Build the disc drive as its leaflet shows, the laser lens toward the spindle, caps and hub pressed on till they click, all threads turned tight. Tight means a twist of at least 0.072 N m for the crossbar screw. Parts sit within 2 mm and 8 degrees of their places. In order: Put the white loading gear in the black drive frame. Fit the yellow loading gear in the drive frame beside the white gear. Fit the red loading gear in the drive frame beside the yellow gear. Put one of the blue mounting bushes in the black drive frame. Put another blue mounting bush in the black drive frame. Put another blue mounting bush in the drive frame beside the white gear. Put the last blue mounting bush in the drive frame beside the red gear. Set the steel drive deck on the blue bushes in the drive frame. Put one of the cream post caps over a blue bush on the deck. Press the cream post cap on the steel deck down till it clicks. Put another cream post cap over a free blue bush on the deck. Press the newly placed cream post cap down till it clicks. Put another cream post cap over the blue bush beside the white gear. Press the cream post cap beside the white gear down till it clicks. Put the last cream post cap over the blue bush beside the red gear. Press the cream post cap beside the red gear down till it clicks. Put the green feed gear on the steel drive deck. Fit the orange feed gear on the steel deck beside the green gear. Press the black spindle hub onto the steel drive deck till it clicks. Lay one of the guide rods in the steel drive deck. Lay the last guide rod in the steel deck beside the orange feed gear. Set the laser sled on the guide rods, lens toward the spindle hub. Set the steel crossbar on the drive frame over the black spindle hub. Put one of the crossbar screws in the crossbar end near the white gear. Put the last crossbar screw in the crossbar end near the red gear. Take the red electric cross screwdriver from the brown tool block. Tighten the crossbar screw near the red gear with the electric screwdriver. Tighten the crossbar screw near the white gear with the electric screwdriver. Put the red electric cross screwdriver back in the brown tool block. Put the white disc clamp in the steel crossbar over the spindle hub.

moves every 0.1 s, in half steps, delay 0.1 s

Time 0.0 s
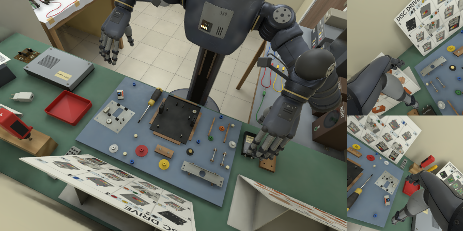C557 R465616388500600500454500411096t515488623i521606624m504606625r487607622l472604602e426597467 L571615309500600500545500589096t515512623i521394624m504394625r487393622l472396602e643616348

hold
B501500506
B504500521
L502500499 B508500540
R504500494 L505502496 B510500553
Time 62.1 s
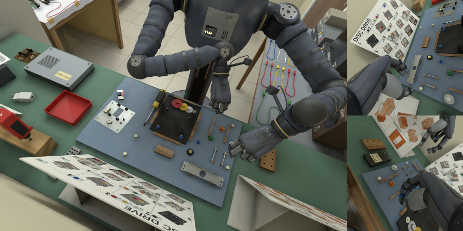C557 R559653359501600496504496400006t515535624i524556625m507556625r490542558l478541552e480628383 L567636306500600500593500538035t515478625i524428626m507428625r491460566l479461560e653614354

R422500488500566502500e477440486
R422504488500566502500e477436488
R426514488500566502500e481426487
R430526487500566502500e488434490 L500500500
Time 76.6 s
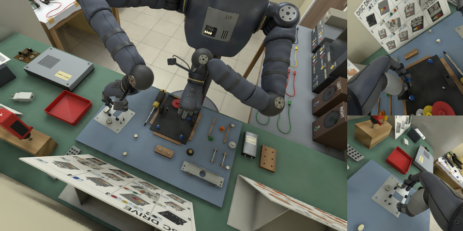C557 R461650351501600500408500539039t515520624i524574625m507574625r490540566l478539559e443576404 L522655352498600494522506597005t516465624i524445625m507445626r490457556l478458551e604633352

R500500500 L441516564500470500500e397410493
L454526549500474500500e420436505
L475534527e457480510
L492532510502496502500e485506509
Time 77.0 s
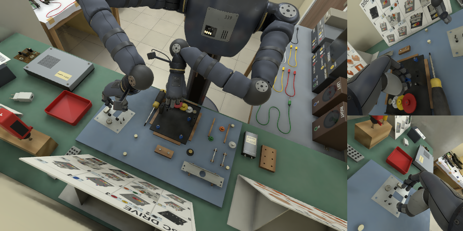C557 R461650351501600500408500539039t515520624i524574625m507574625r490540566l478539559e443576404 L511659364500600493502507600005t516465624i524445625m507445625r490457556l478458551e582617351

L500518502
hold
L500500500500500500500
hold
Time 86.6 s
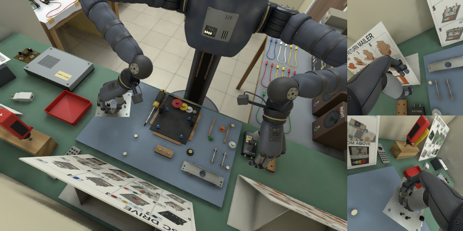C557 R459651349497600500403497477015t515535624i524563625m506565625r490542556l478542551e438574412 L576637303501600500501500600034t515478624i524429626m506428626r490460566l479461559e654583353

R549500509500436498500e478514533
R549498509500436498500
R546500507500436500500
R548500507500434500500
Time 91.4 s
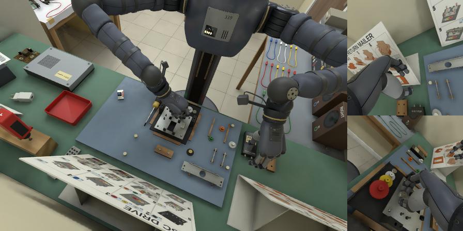C557 R519666357503600498596497471022t514531624i524567625m506569625r490542556l478542551e437589409 L576637303501600500501500600034t515478624i524429626m506428626r490460566l479461559e654583353

Rt501488500i500503500m500501500r500498506l500499503
Rt501492499r500499504l501498505
Rr500500503l501499504
R500494500t500498500r500500502
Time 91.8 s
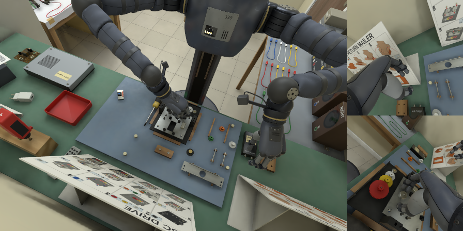C557 R519666357503600498596497471038t515519624i524572625m506572625r490540561l478540556e437589409 L576637303501600500501500600034t515478624i524429626m506428626r490460566l479461559e654583353

R500482500t500503501r500500502l500500502
R493472497500504500500t500504501r500500502l500500502
R482470489500514500500t500504500r500500502
R463474479500530498500r500500502e488472525
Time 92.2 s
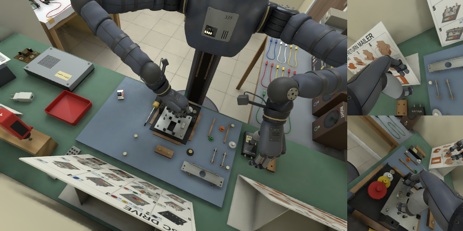C557 R518662357503600498595497469036t515521625i524571625m506572625r490540564l478539559e436587410 L576637303500600500501500600034t515478624i524429626m506428626r490460566l479461559e654583353

R445484466500544498500
R433492458498554500500
R431498456498556500500e489486527
R431498456500556498500e483502530
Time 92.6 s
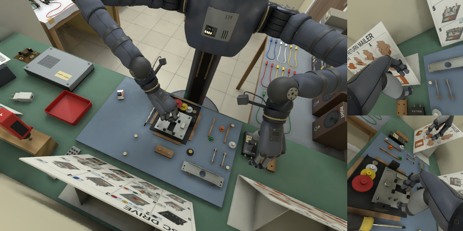C557 R508659350502600496582496443035t515522624i524571625m506572625r490540566l479539560e434582416 L576636303501600500501500600034t515478624i524429626m506428626r490460566l479461559e654583353

R429500457500558498500e488506523
R429502457500558500500e491506516
R431504456500556500500e494512509
R435510457500556498500e496516503
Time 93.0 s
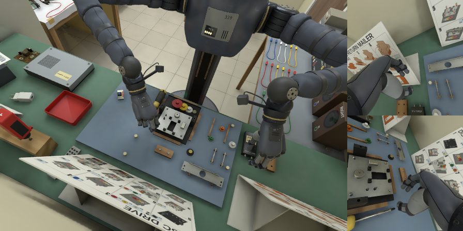C557 R490659340501600495546495411035t515522624i524571625m506572625r490540566l479539560e431582421 L576636303501600500501500600034t515478624i524429626m506428626r490460566l479461559e654583353

R442522462500554498500
R456532472500542500500
R479538486498522500500
R495530497
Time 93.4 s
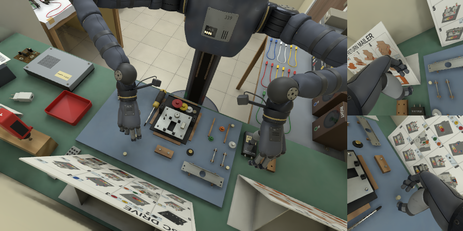C557 R479664332501600495513495401035t515522624i524571625m506572625r490540566l479539560e431587420 L576637303501600500501500600034t515478624i524429626m506428626r490460566l479461559e654583353

hold
R500502500500500500500
hold
hold
R502512500t500504500i499495500m500495500
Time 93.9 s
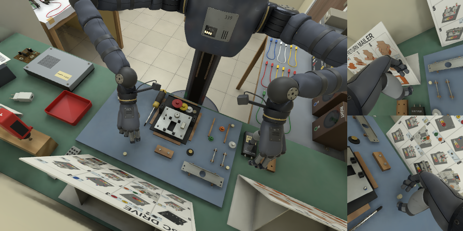C557 R479667332501600494512494401035t515522624i524571625m506572625r490540566l479539560e431590419 L576636303501600500501500600034t515478624i524429626m506428626r490460566l479461559e654583353

R502522500
R502518500502500500500t500504500i500495500m500495500
R500508500t500504500i500495500m500495500
Ri500495500m500495500
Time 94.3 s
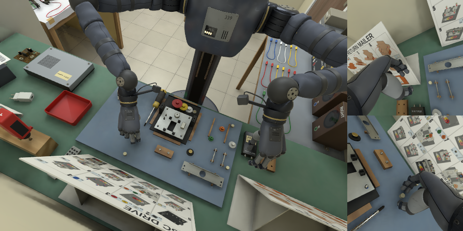C557 R479670332501600495512495401026t515526624i524567625m506567625r490540566l479539560e431591418 L576637303501600500501500600034t515478624i524429626m506428626r490460566l479461559e654583353

Rt500504500i500495500m500495500
R500502500t499504500i500495500m500494500
Rt499504500i500495500m500495500
Rt500504500i500495500m500494500
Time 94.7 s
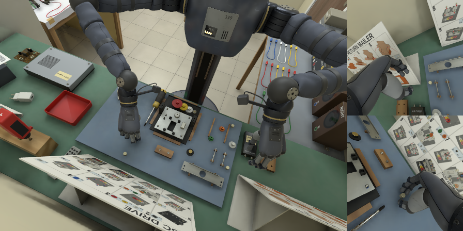C557 R479671332501600495512495401017t515529624i524561625m506561626r490540566l479539560e431591418 L576636303501600500501500600034t515478624i524429626m506428626r490460566l479461559e654583353

Rt500505500i500494500m500494500
Rt500505500i500494500m500494500
Rt500505500i500494500m500495500
Rt500505499i499498499m500498499l500500499
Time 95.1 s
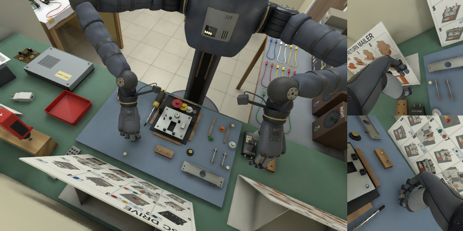C557 R479671332501600495512495401007t515532625i524555626m506554626r490540566l479539560e431591418 L576636303501600500501500600034t515478624i524429626m506428626r490460566l479461559e654583353

Rt501509497i499497498m500497497r500501498l500500498
Rt501513495i498496497m500496496r500500497l501500497
hold
Rr500500497l501501497
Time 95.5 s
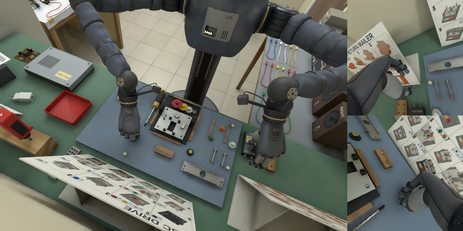C557 R479671332501600495512495401005t515534624i524553626m506553625r490540564l479539558e431591418 L576637303501600500501500600034t515478624i524429626m506428626r490460566l479461559e654583353

Rt501510497i499495497r500500497
hold
Rt500509498m499495498r500500497l500500498
hold
